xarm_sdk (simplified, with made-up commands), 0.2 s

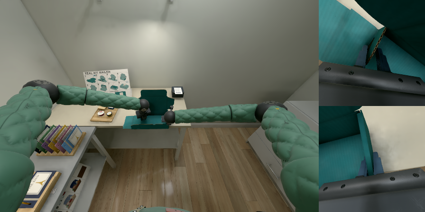R 751 -72 823, 57 1 -82, 1 -100 0, 9. L 774 138 817, 23 11 -97, 39 -92 -1, 23. Base. Head 0 42. Camera 148 0 1541, 74 0 -68, 0 -100 0
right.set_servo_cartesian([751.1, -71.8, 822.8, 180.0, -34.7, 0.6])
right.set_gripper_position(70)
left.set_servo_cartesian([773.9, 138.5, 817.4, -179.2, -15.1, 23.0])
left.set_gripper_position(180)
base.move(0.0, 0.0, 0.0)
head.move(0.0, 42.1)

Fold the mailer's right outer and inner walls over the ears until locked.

right.set_servo_cartesian([752.6, -71.3, 820.9, 180.0, -35.6, 0.1])
right.set_gripper_position(34)
left.set_servo_cartesian([773.7, 137.7, 816.4, -179.2, -15.3, 22.9])
left.set_gripper_position(220)
head.move(0.1, 42.1)
